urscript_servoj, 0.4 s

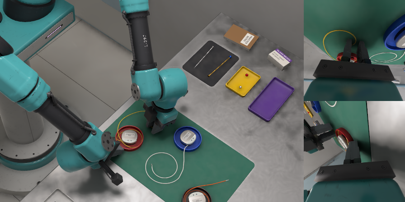R joints 2 51 93 47 39 -32, 640 -125 818, 13 73 -67, -11 -66 -74, 0. L joints -18 59 84 -11 44 100, 681 10 818, -7 -19 -98, 95 -30 -1, 18. Camera 1120 -708 2121, -31 49 -81, 80 60 5
servoj([0.0395, 0.8874, 1.6259, 0.8271, 0.6778, -0.5658]) # right
rq_move(255) # right
servoj([-0.3218, 1.0368, 1.4673, -0.1881, 0.7641, 1.7424]) # left
rq_move(206) # left

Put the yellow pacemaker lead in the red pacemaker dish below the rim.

servoj([0.0391, 0.8885, 1.6264, 0.8262, 0.6745, -0.5652]) # right
servoj([-0.3193, 1.0391, 1.4672, -0.1888, 0.7617, 1.7408]) # left
rq_move(255) # left
